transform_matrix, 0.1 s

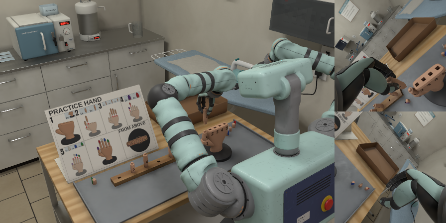R 517 -365 274, 0 0 -100, 100 9 0, 28, tips 13 19 104, 18 60 105, 3 60 105. L 501 -76 237, 0 1 -100, -100 -7 0, 11, tips 13 -27 104, 18 -50 105, 4 -50 105. Base. Camera -397 649 881, 75 -45 -49, -53 -85 -3
right matrix: -0.091 0.996 -0.004 0.517 0.996 0.091 -0.001 -0.365 -0.001 -0.004 -1.000 0.274; gripper: 0.028; thumb: 0.013 0.019 0.104; index: 0.018 0.060 0.105; middle: 0.003 0.060 0.105
left matrix: 0.070 -0.998 0.000 0.501 -0.997 -0.070 0.009 -0.076 -0.009 0.000 -1.000 0.237; gripper: 0.011; thumb: 0.013 -0.027 0.104; index: 0.018 -0.050 0.105; middle: 0.004 -0.050 0.105
base: 0.000 0.000 0.000

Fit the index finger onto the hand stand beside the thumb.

right matrix: -0.092 0.996 -0.004 0.517 0.996 0.092 -0.001 -0.365 -0.001 -0.004 -1.000 0.274
left matrix: 0.068 -0.998 0.004 0.497 -0.998 -0.068 0.000 -0.099 0.000 -0.004 -1.000 0.220; gripper: 0.000; thumb: 0.014 -0.036 0.101; index: 0.017 -0.045 0.103; middle: 0.004 -0.046 0.103
